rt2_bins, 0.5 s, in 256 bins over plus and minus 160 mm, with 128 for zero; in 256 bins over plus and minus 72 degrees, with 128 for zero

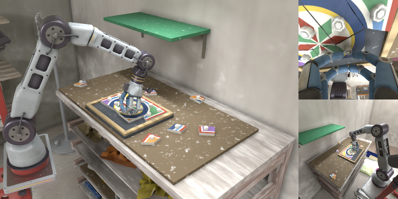R 763 -68 63, -38 -3 -93, 5 -100 1, 17, tips 18 -17 131, 18 16 130, -18 7 130, -18 -8 130. Base. Camera 405 -1126 712, 36 81 -47, 91 -41 0

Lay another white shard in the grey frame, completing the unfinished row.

0 108 204 145 129 121 152 180 128 121 128 128 137 128 128 142 129 128 115 129 128 128 128
